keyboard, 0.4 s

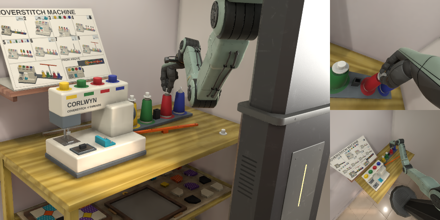R 40 458 1732, -4 99 10, -42 -10 90, 7, tips 19 41 149, 30 66 150, 8 69 149, -13 52 68. Base. Camera 615, 2 31 95, 100 -6 0

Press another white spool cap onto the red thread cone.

> a1 f5 k1 x7
